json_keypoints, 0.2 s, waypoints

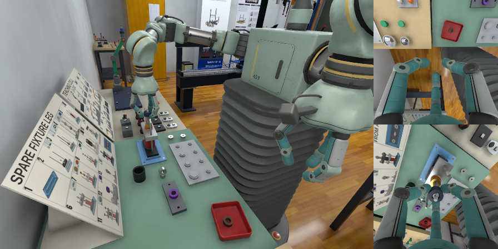R 524 -126 184, 0 0 -100, -100 1 0, 24, tips 0 -20 146, 16 10 145, -18 11 146. L 339 356 290, -1 0 -100, 49 -87 0, 29, tips 0 23 146, 20 -11 146, -20 -11 146. Base. Camera 630 490 505, -35 -79 -51, -92 38 4
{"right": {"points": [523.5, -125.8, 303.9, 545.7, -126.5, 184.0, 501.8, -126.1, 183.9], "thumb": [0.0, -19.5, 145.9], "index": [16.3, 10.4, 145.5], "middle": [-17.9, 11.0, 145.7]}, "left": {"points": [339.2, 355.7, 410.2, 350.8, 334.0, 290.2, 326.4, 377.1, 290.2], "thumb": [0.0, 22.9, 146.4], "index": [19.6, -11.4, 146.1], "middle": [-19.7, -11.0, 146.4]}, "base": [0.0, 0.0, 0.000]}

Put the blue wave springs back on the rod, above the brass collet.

{"right": {"points": [522.9, -125.9, 296.7, 537.5, -126.3, 176.8, 508.7, -126.0, 176.7], "thumb": [-1.0, -14.7, 143.6], "index": [7.2, 7.8, 141.5], "middle": [-7.0, 4.9, 140.7]}, "left": {"points": [339.1, 355.8, 410.2, 350.7, 334.2, 290.2, 326.4, 377.0, 290.2], "thumb": [0.0, 22.3, 146.4], "index": [19.7, -11.5, 146.0], "middle": [-19.8, -10.8, 146.3]}, "base": [0.0, -0.1, 0.000]}
